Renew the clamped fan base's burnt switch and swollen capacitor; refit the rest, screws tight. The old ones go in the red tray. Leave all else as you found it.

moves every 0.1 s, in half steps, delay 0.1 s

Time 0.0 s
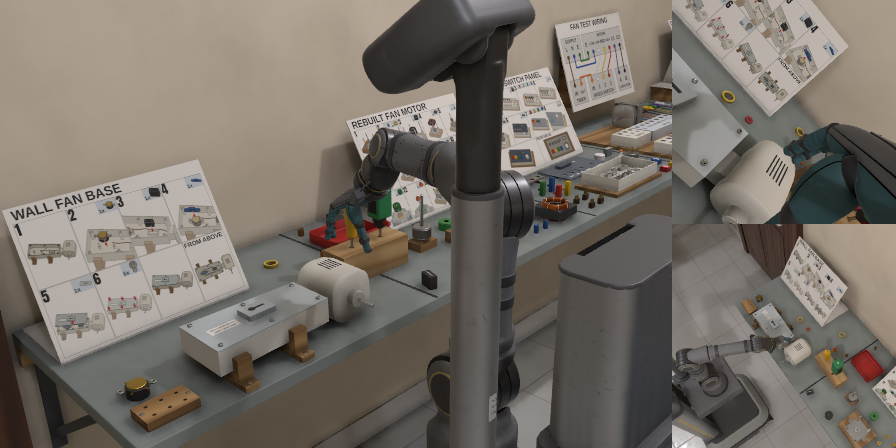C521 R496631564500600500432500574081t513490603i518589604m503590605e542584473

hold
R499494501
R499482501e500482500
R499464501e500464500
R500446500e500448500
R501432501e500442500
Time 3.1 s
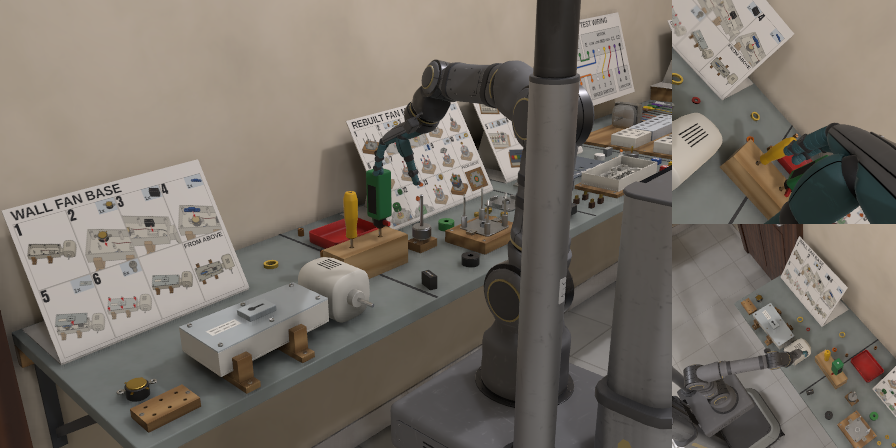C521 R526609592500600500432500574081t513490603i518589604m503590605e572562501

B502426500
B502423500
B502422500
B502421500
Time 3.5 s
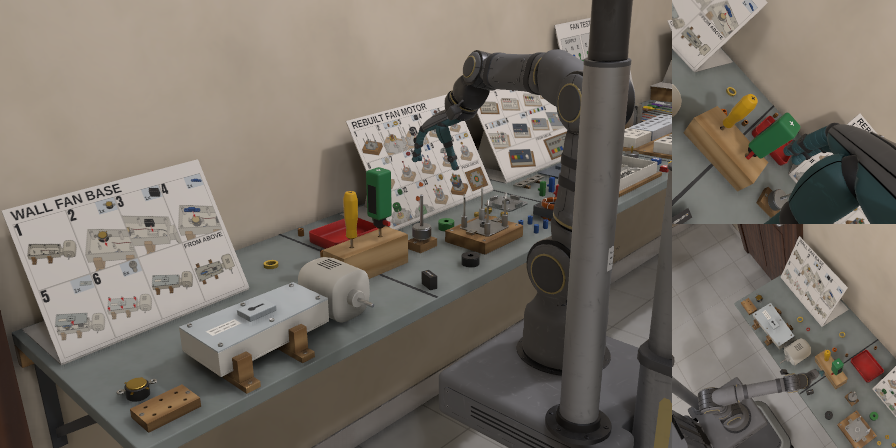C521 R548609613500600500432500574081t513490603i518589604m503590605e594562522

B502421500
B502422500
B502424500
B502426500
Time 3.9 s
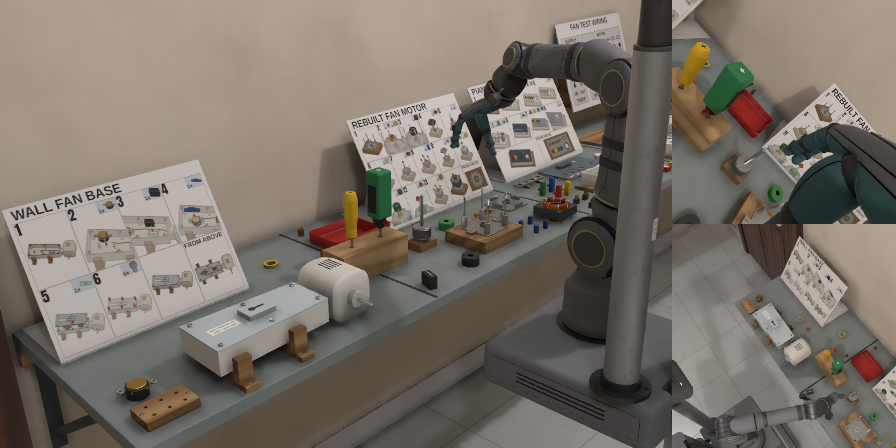C521 R570609635500600500432500574081t513490603i518589604m503590605e616562544

B502429499
B502433499
B502438500
B501443500
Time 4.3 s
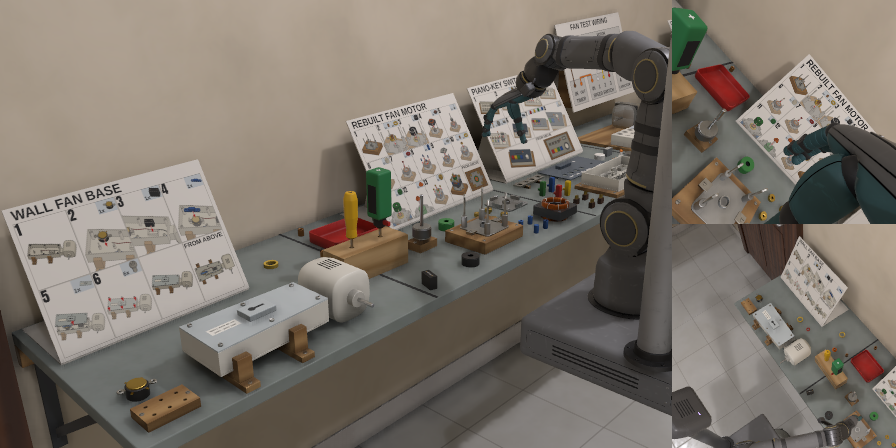C521 R590609654500600500432500574081t513490603i518589604m503590605e635562563

B501449500
B501456500
B501463500
B501470500
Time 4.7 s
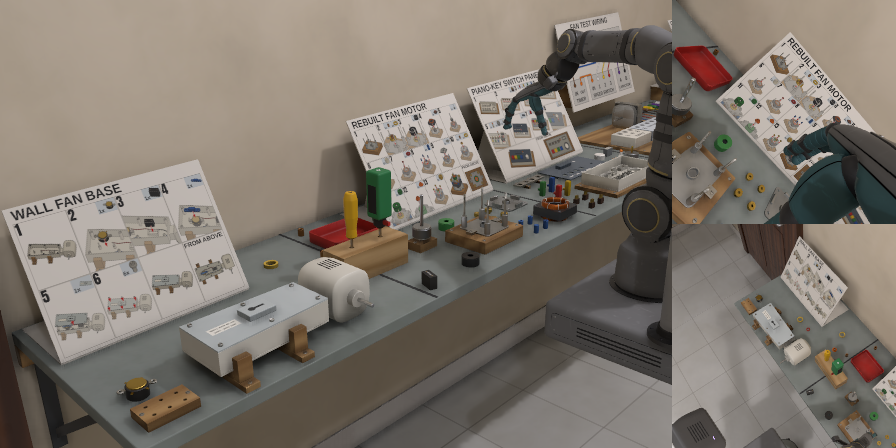C521 R603609667500600500432500574081t513490603i518589604m503590605e649562576

B501477500
B501485500
hold
hold
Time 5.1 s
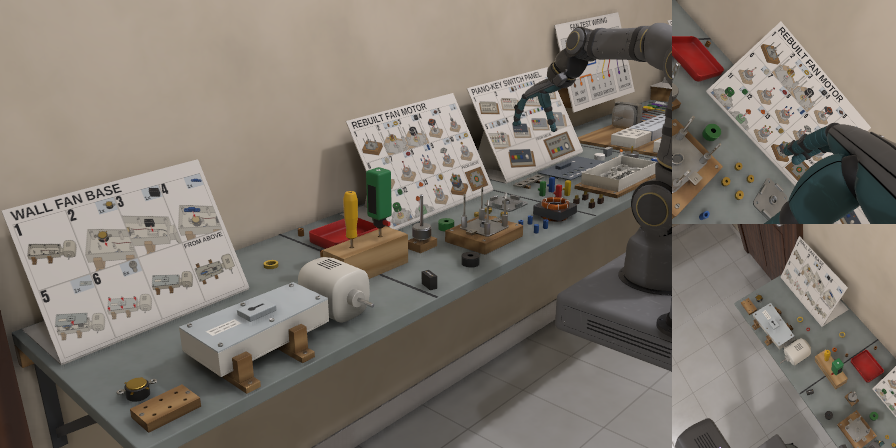C521 R608609672500600500432500574081t513490603i518589604m503590605e653562581

hold
R484500485 B500500500
R465500470
R439500445
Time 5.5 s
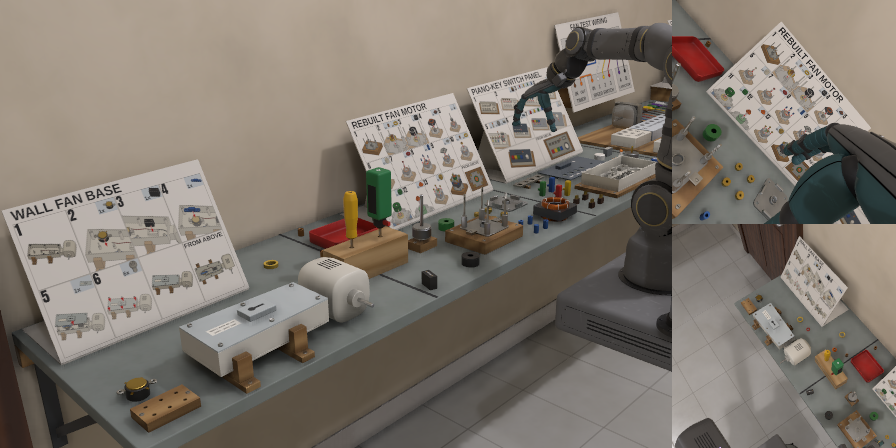C521 R606609670500600500432500574081t513490603i518589604m503590605e654562580

R420500427
R407500414500502500500
R402500406
R400500405
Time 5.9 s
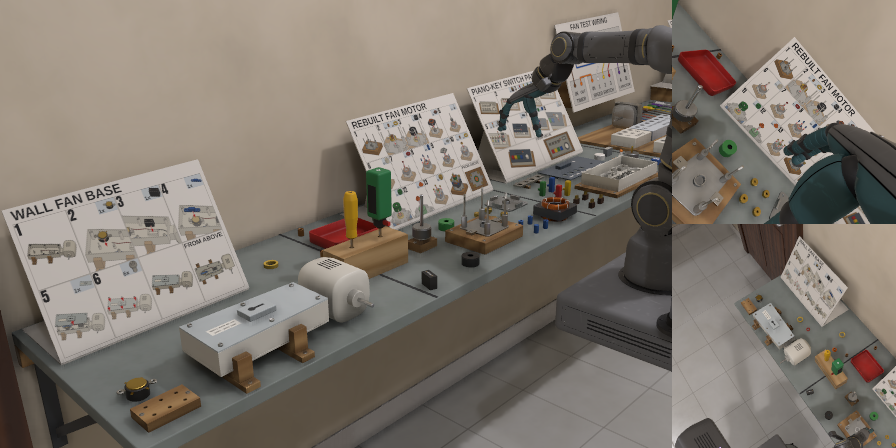C521 R593609658500600500433500574081t513490603i518589604m503590605e656562575

R399500403
R397502405500502500500
R396502403
R396502403
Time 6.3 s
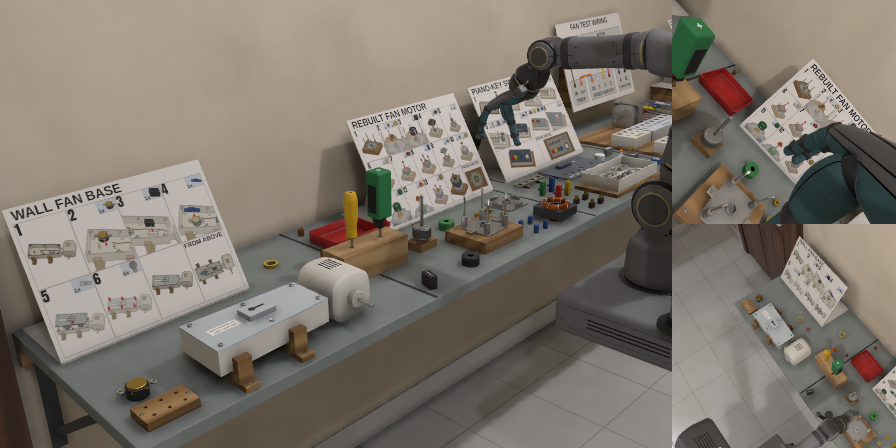C521 R577609643501600501434500575081t513490603i518589604m503590605e655563573

R396500403499502501500
R397500402
R399500403
R400500405
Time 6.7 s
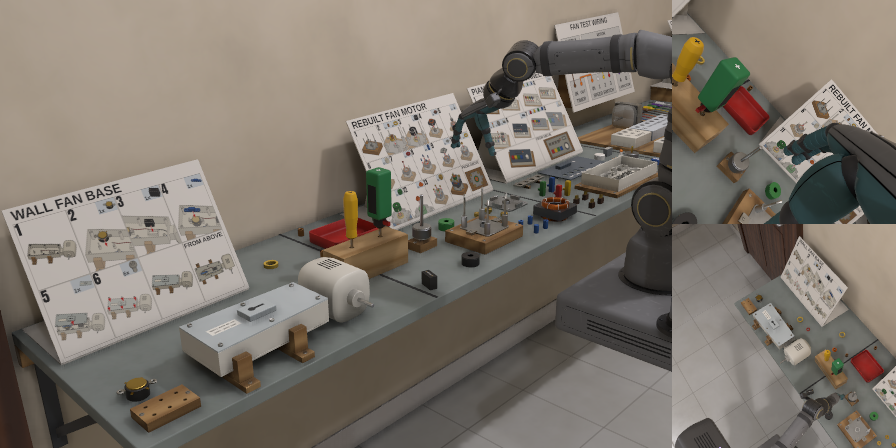C521 R561609627501600500434500575081t513490603i518589604m503590605e651562575

R405500412
R418500424
R436500442499502501500
R461500463
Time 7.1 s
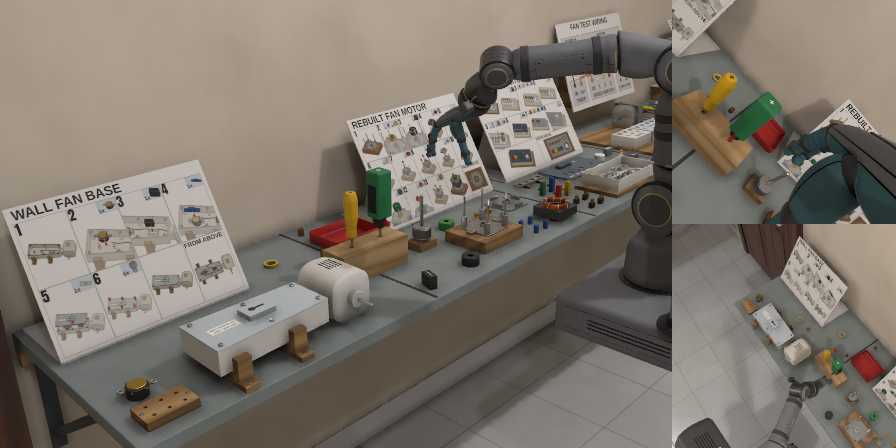C521 R547609614501600500435500576081t513490603i518589604m503590605e644562581

hold
hold
hold
hold
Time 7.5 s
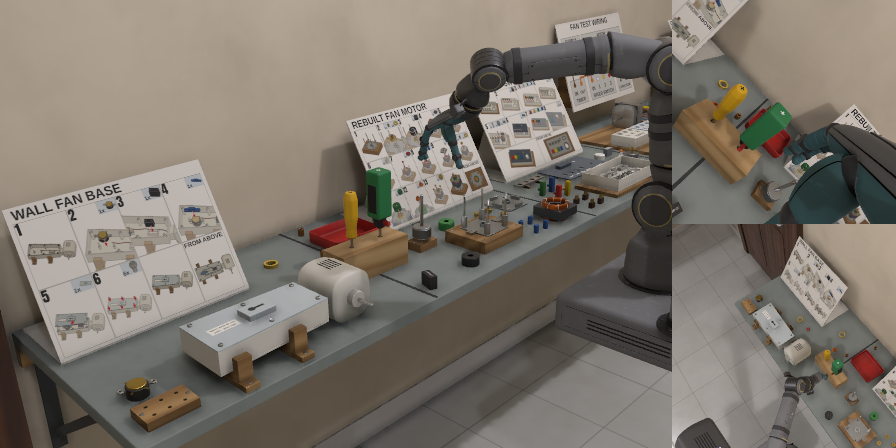C521 R545609612500600500435500576081t513490603i518589604m503590605e642562582

hold
hold
R502498504
R502498507
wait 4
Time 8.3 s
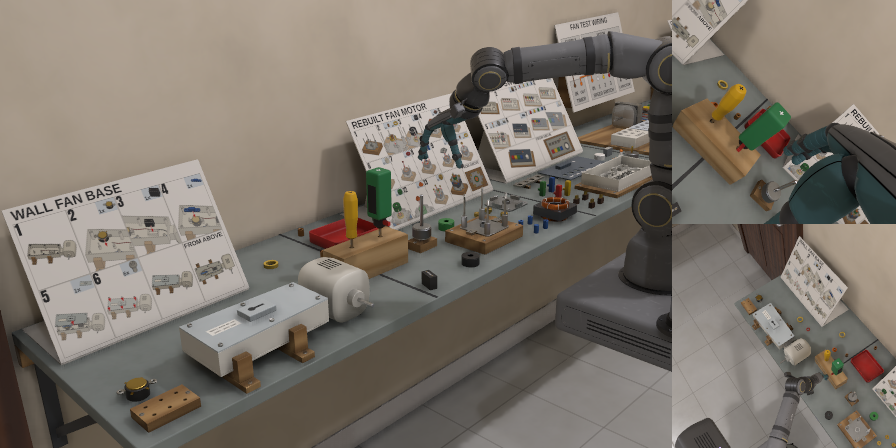C521 R545609612500600500435500576081t513490603i518589604m503590605e642562582

R501500501 B504501500
B516505500
B531509500
B540512500
B538512500
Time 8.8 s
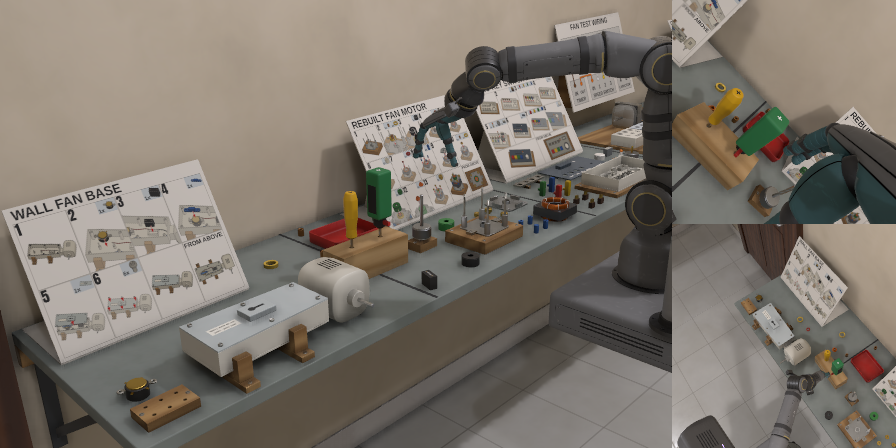C521 R538609616500600500435500576081t513490603i518589604m503590605e633562588

B527509500
hold
hold
hold
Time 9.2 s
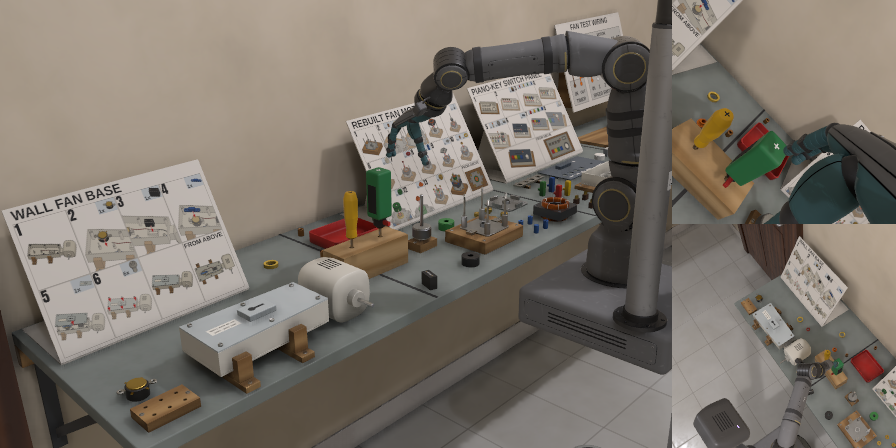C521 R529610621500600500435500576081t513490603i518589604m503590605e627562591

hold
hold
R483504517t500504501i500496501m500496500
R465506536500502500500t500510501i500490501m500490500
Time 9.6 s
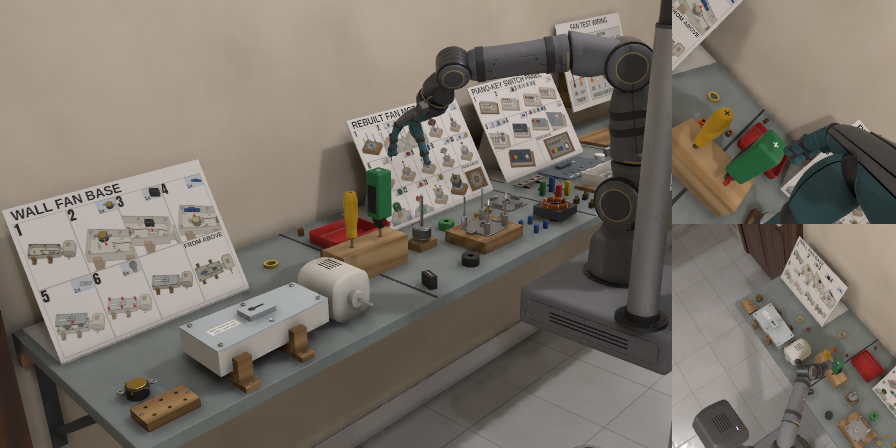C521 R530609621500600500435500576081t513490603i518589604m503590605e627562591

R441512559500504500500t500506501i500494501m500498500
R424516574t500519503i500488502m500493500
R425516572500504500500t500503500i500498500m500497500
R435514562t500502500i500497500m500495500
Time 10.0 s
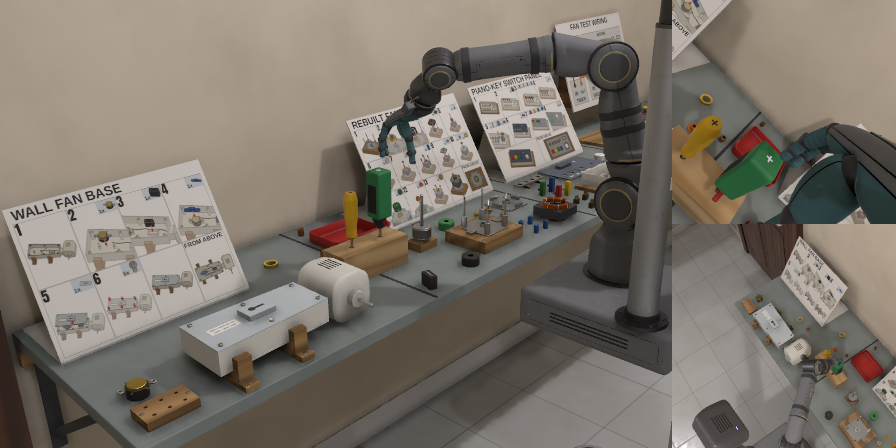C521 R521611629501600500436501577066t513502606i518578606m503583605e616565601

R460510542t500496498i500501499m500496500
R479504522501502501500t500503500i500498500
Rt501523499i499486500m500491499
Rt500505500i500498500m500498500
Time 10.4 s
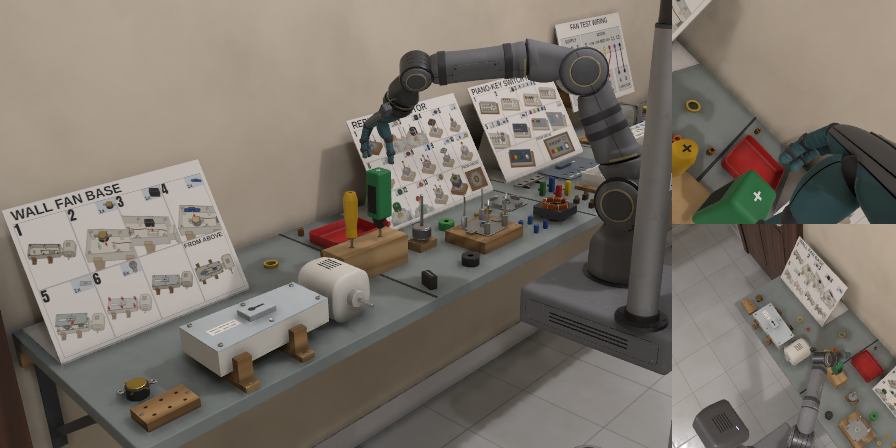C521 R514613636501600500437501578061t513503605i518576606m504578605e611567606

Rt500495499i500503499m500501500
R501500501
hold
R501502501i500502500
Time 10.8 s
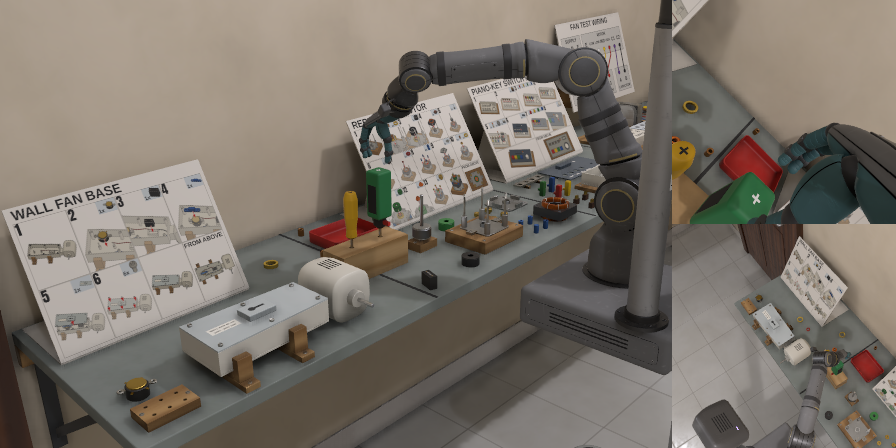C521 R514612636500600500438500578060t513504605i518576605m503577605e611567606

R501514501499498501500
R501530501499496501500
R501548501
R501560501
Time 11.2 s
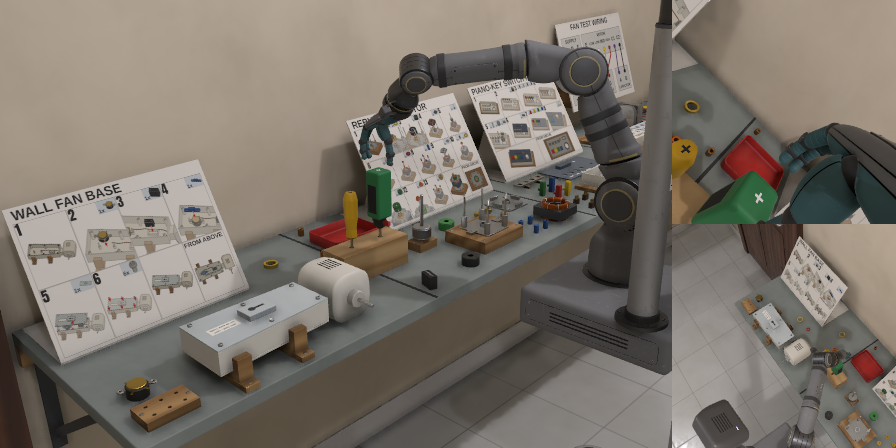C521 R514615636500600500437500577063t513502604i518578605m503577605e611567606

R501568501500498500500
R501570501t500504500i500498500m500497500
R501564501t500506500i500496500m500495500
R501554501i500496500m500495500
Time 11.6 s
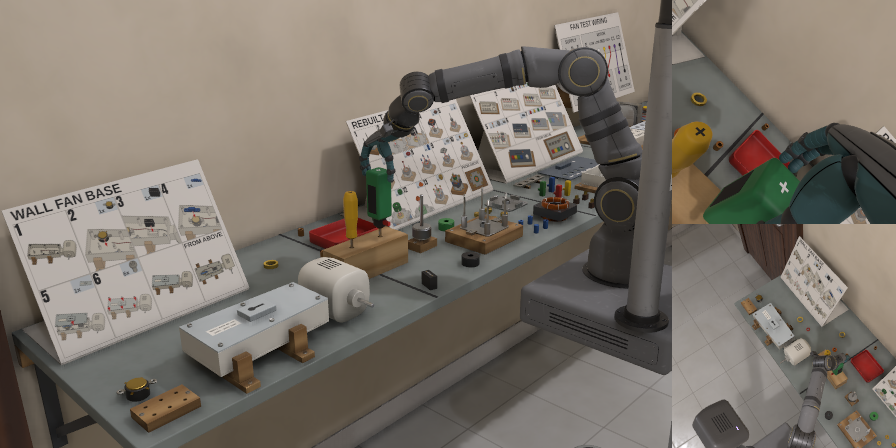C521 R514625636500600500436500577061t513503604i518577605m503576605e610568606

R500536500t500505500i500496500m500495500
Rt500505500i500495500m500495500
Rt500505500m500495500
Rt500505500i500495500m500495500
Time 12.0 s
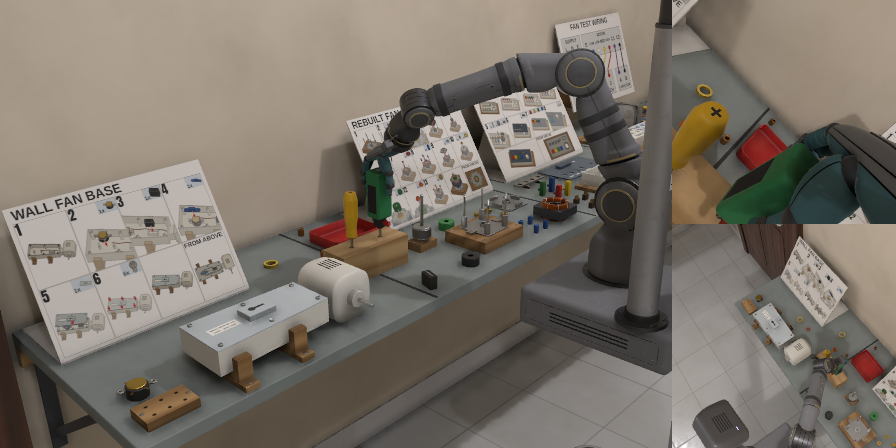C521 R514631635500600500436500577049t513509604i518571605m504570605e610568606

Rt500504500i500495500m500495500
R501500501500502500500t500504500i500495500m500495500
R501498501500514500500t500504500i500495500m500499500
R503498503500528500500t500499500i500495500m500501500
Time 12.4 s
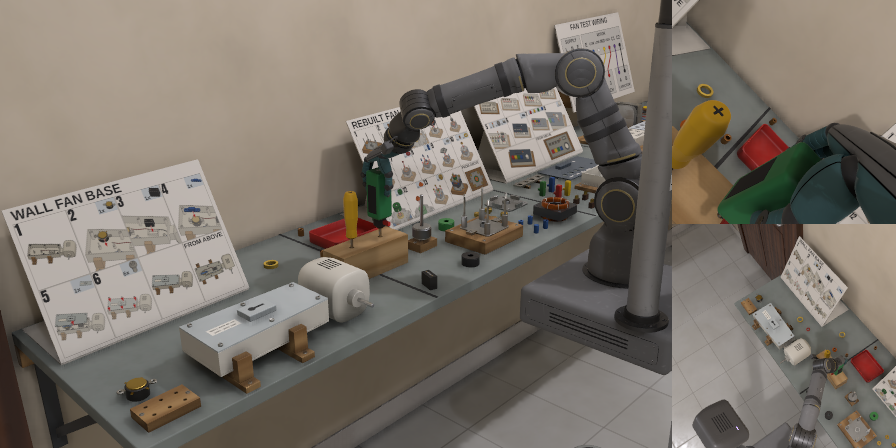C521 R514631635500600500436500577040t513513604i518566605m504565605e610568606

R502498504500540500500t500501500i500499500m500499500
R500500503500544500500t500507499i500496499m500496499
R500500503500546500500t501514498i500494499m500495499
R500500503500546500500t501515498i500492499m500495499
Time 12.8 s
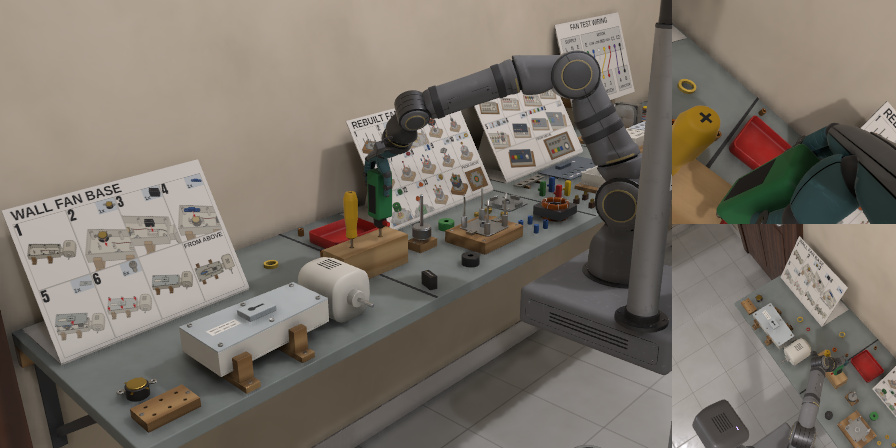C521 R514631636500600500452500588039t513513604i518564605m504565605e606570606

R501498501500546500500t501515498i500492499m500494499
R501498501500544500500t501511498i500493499m500495499
R501498501500532500500t500503500i500498500m500498500
Rt500499500i500501500m500501500
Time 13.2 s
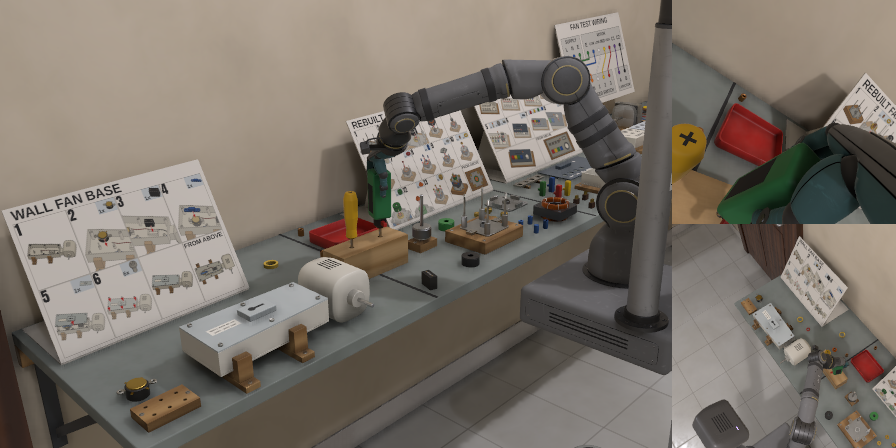C521 R514631636500600500475500597038t513514604i518564605m503565605e601572606

R503500503500508500500t500498500m500502500
R501500501t500498500i500502500m500502500
Rt500498500i500503500m500503500
Rt500495500i500506500m500505500
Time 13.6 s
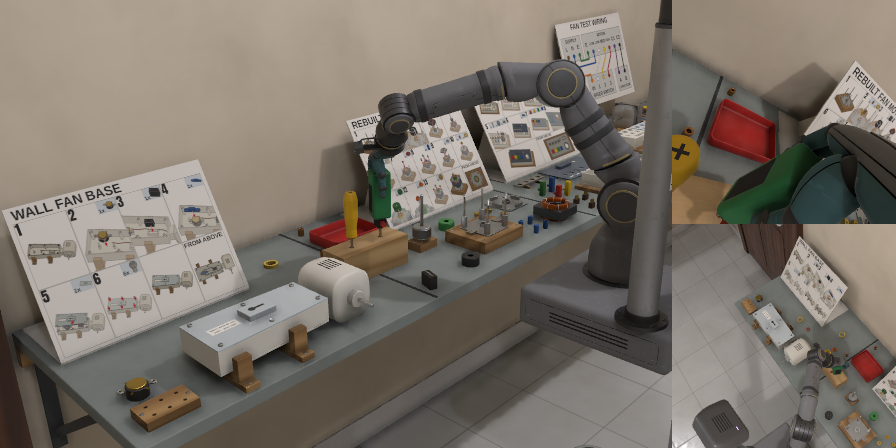C521 R515631636500600500481500598043t512512605i518567605m503567605e600573606

Rt500494500i500506500m500505500
Rm500504500
hold
hold
hold
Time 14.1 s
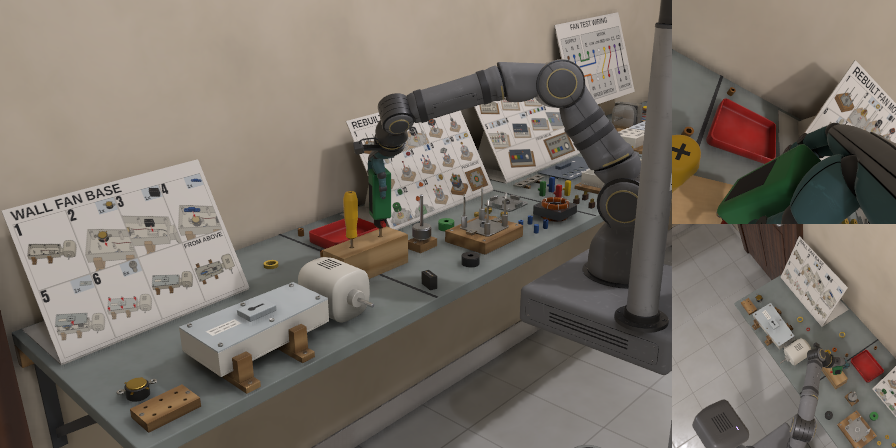C521 R514631636500600500481500598054t512506605i518572605m503572605e600573606

hold
Re500498489
Re498496476
Re496494463
Re495494456
Re493496455
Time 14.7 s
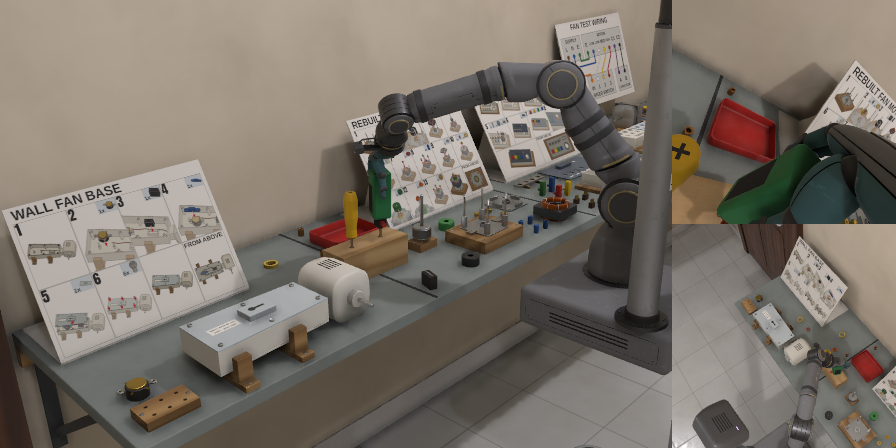C521 R515631636500600500481500598054t512506605i518572605m503572605e600572601

Re492498454
Re492500454
Re492504454
Re490506455
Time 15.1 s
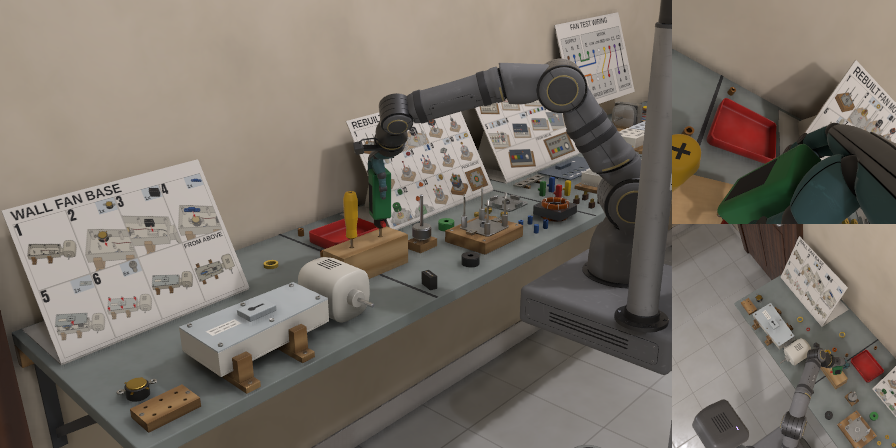C521 R515631636500600500481500598054t512506605i518572605m503572605e598572594

Re489508454
Re488510452
Re486512451
Re485516449
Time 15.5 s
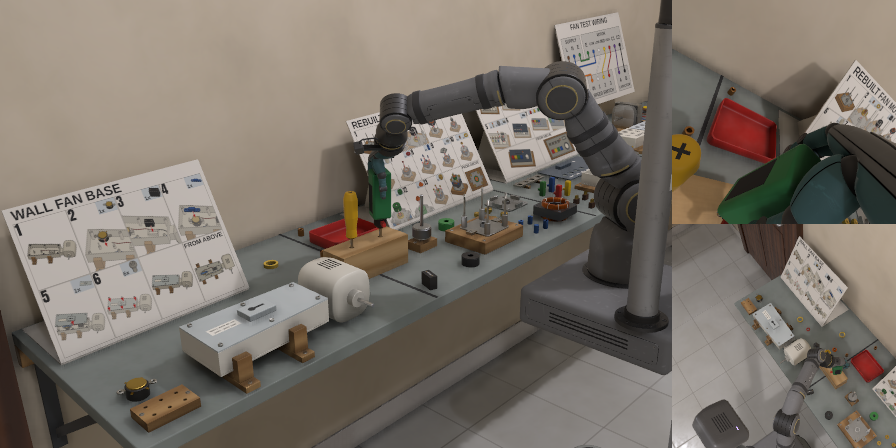C521 R514631636500600500481500598054t512506605i518572605m503572605e597573587

Re483520448
Rt500494500i500506500m500506500e485518455
R501496501t500493500i500507500m500507500
hold
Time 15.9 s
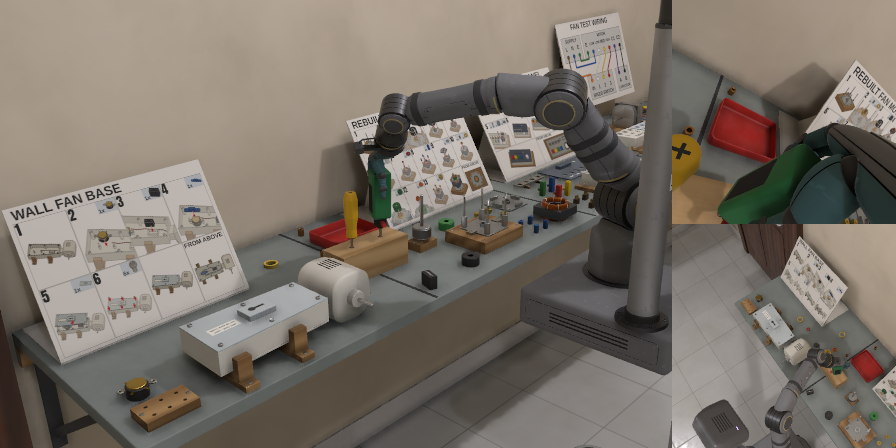C521 R514631636500600500481500598059t512504605i518575606m503575606e594576580

R502496504
R503496503500500506500
R504498504499498518500
R507500504499498530500
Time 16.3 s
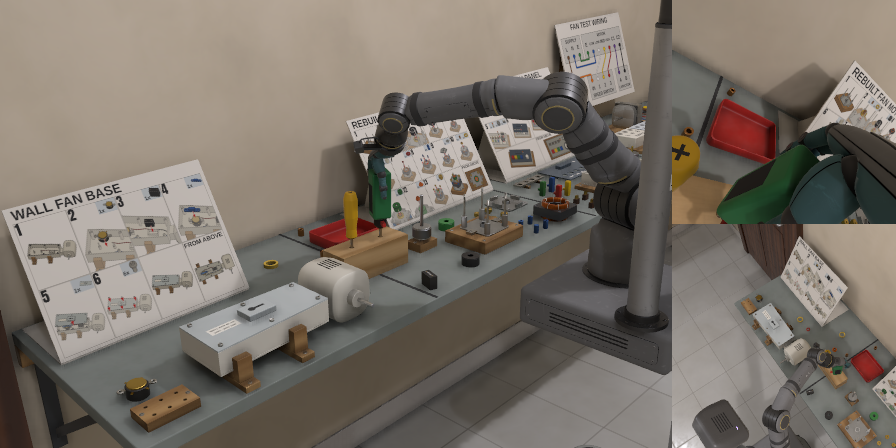C521 R514631636499600500480500598067t512499605i518579606m503579605e595575579

R510502504498498540500
R510504501500498544500
R510504501498496548500
R511506503498496548500
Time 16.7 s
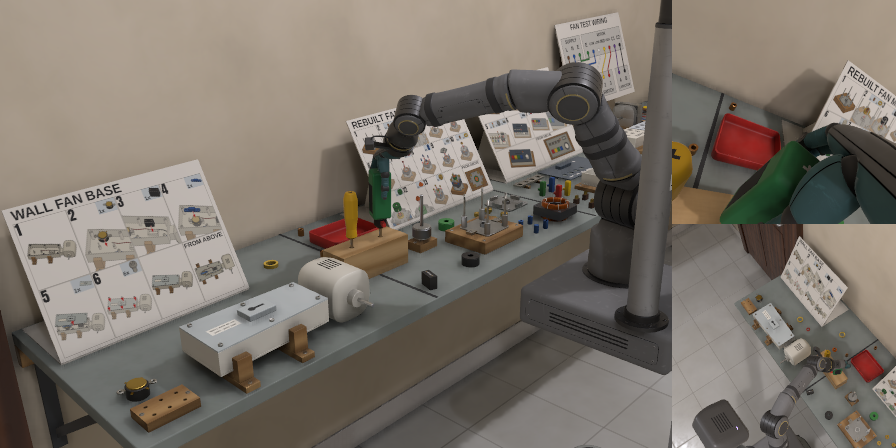C521 R515631636478598499480496598068t512499605i518579606m503579605e604570579

R511506503498496548500
R511508503497496547500
R510508501497496547500
R510508501497496547500
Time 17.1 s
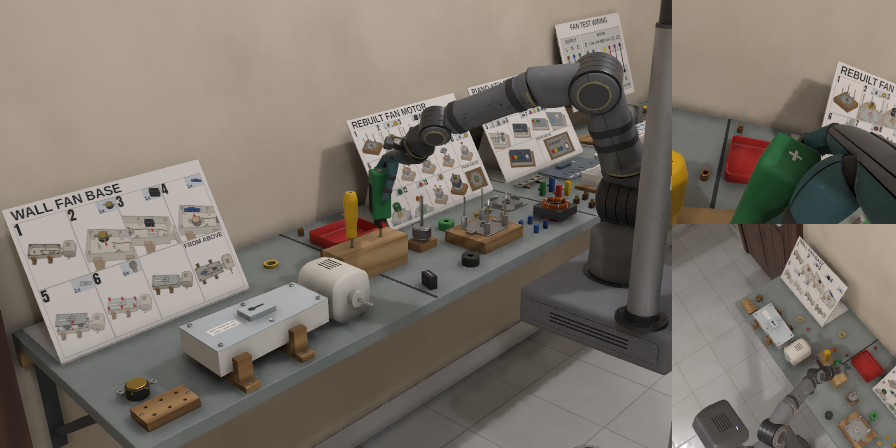C521 R516632636454589498479492597068t512499605i518579606m503579605e611567578

R510508501498498548500
R510510501500498547500
R510514501501496548500
R511528500507494545500
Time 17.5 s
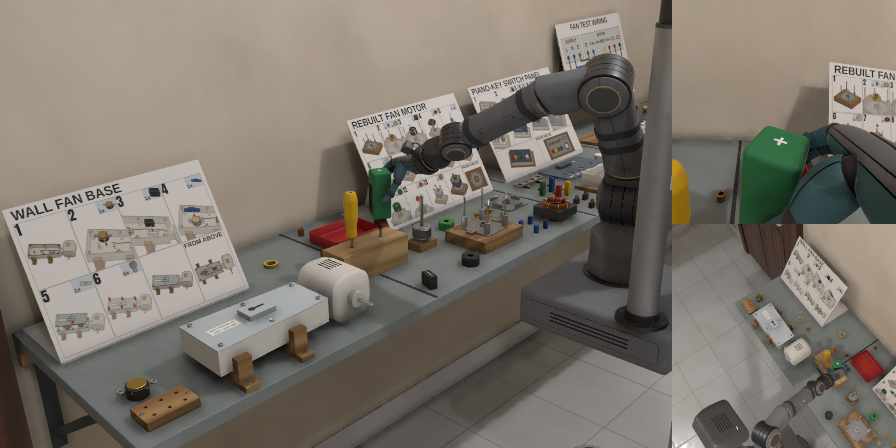C521 R516633636434575496480487597068t512499605i518579606m503579605e611570570

R515548495515494542500
R517562491522494538500
R517566491523494533500
R515554495520496525500
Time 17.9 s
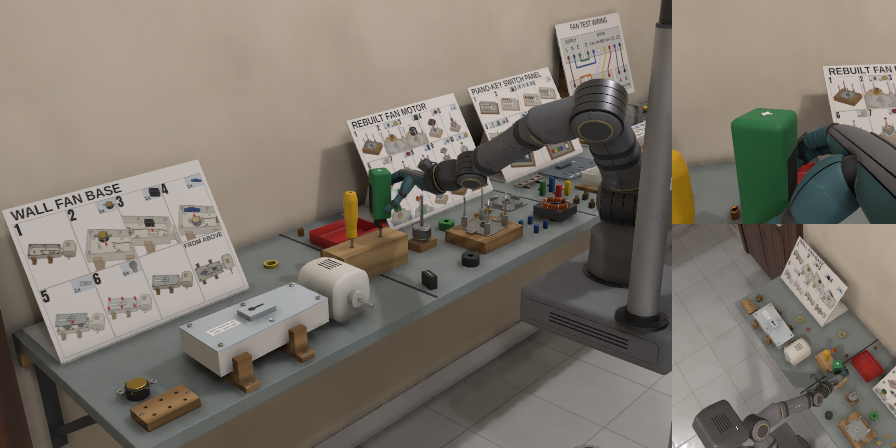C521 R518640635419558498481476595068t512499605i518579606m503579605e600583556

R511534500
hold
hold
hold
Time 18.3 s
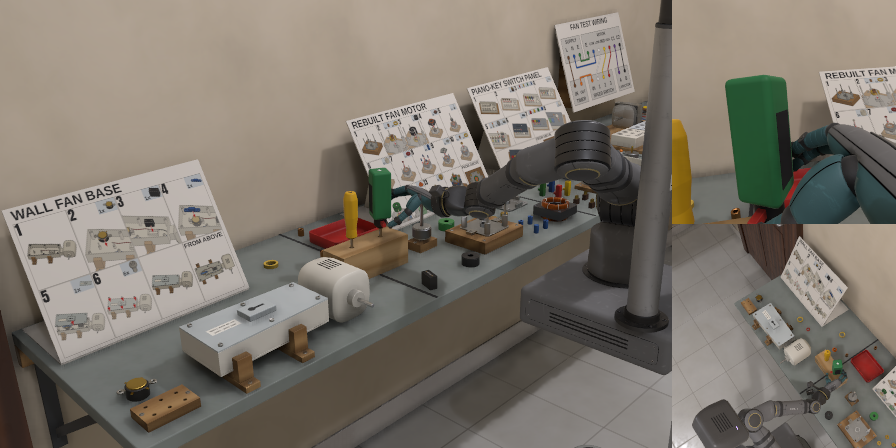C521 R519645634414551501482468593068t512499605i518580605m503579605e596591551

Ri499500500
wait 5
R490504502500496500500t501504500i501495500m500495500
R484510502499494501500t501507500i501492500
R483510503t500510500i500494500
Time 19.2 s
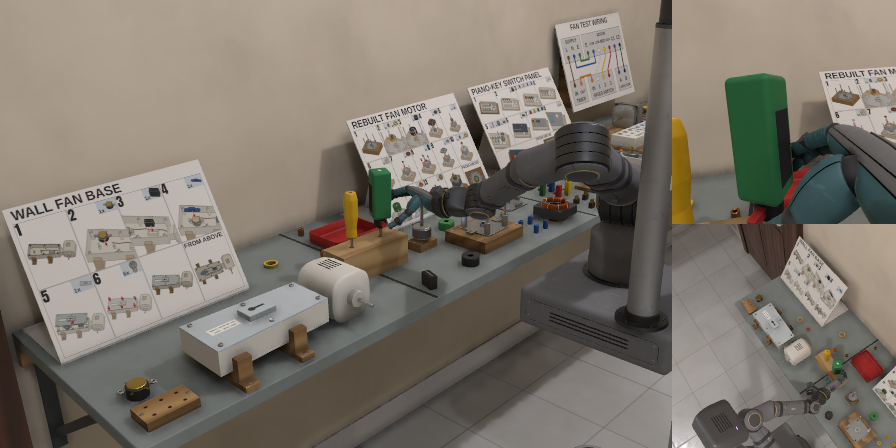C521 R519645634414551500481468593064t512501605i518578605m503577605e595591552

R489508503t500504500i500503500m500495500
R494504503500498500500t500504500m500495500
R499502504i500496500m500499500
Rt500510500i500488500m500498500
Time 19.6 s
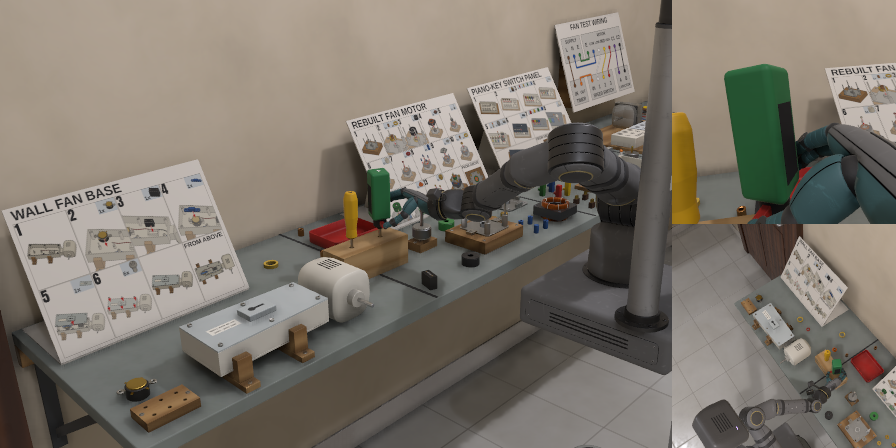C521 R517646634414551498479468592055t513507605i518578605m503571605e594592553

R500500506t501517498i500484499m500497499
Rt501519497m500496499
Rt501520497i500486499m500493499
Rt499491500i500500501m500501500
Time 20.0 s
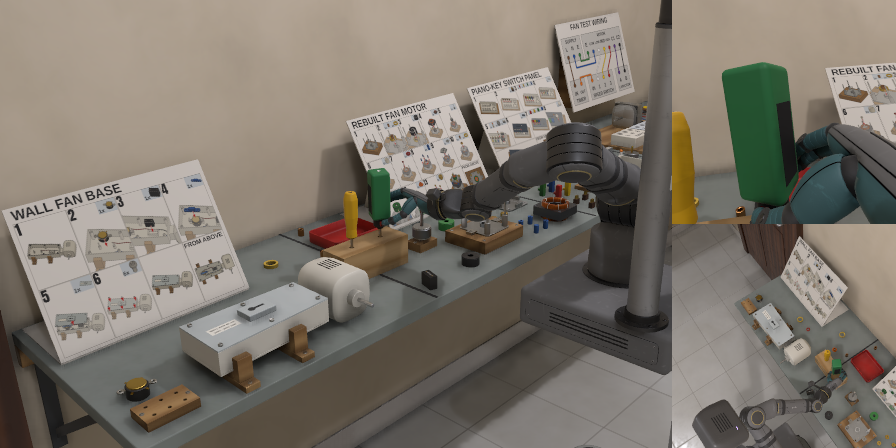C521 R516646635414551498479468592039t514517604i518570605m503568605e593592554

Rt498488501m500502501
Rt497487500
Rt498493500i500499499
Rt500498500i500500499m500502500
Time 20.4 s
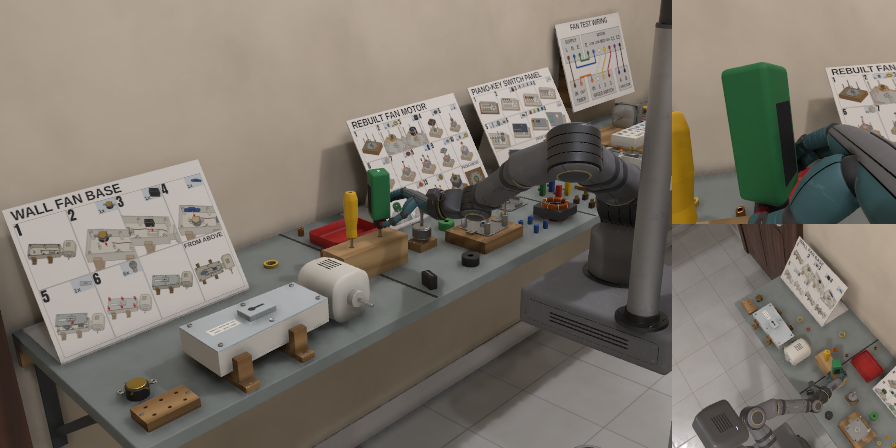C521 R517646635414551498479468592050t513507604i518571606m503570605e593592554

R501498501t500495500i500506499m500507500
R503498503t500494500i500509500m500509500
hold
R504498504t500497500i500503500
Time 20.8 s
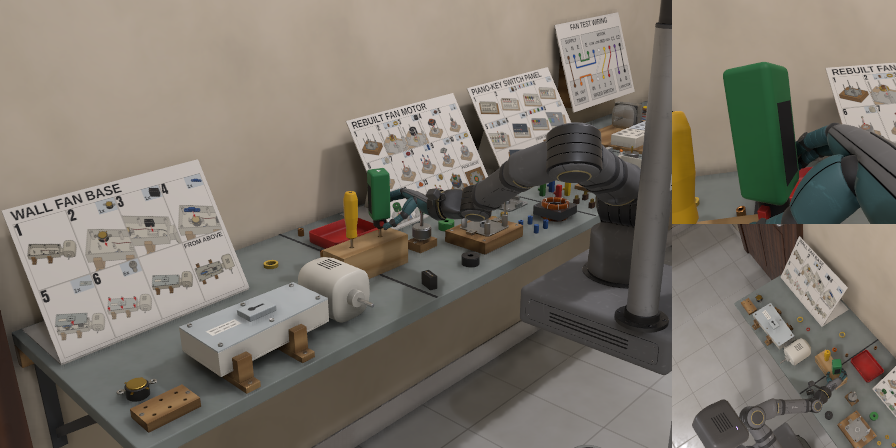C521 R517646635414551498479468592062t512502604i518577605m503577606e593592554

hold
R504496501
R501482501494502494500
R499460501488504486500
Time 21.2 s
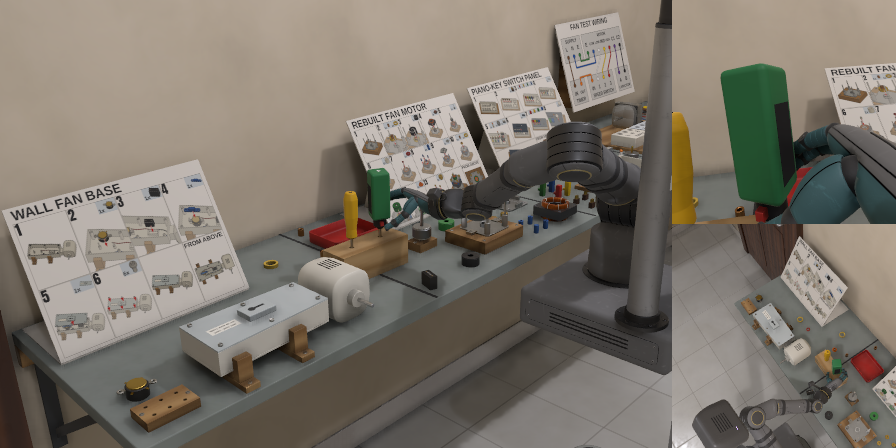C521 R517646635414551498479468592066t512500604i518579605m503579606e594591554

R496438504481506476500
R494424506477506469500t500501500i500498500m500499500
R495430509478506462500t500505500i500494500m500495500
R495446509486506456500
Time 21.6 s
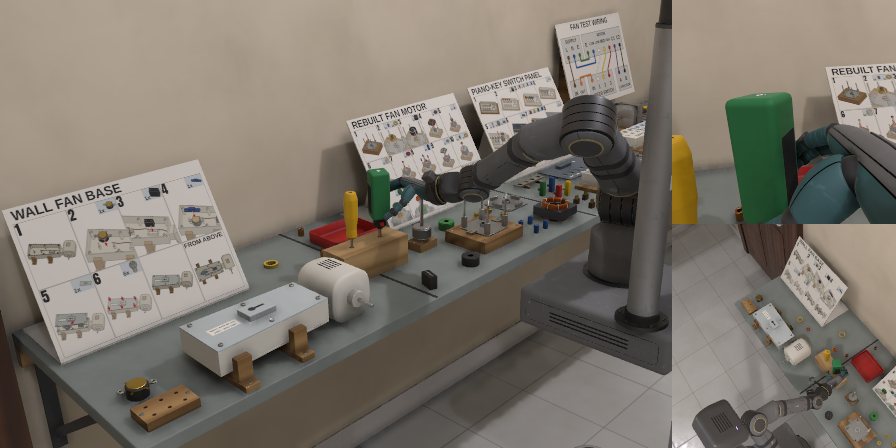C521 R516638635421560495479479596065t512500604i518578605m503578605e606575563

R494466506495506453500t500505500m500495500
R494480503500504453500t501506500i500496500m500498499
R493488502502504452500t500501500i500499500m500499500
R493490502502504452500m500499500
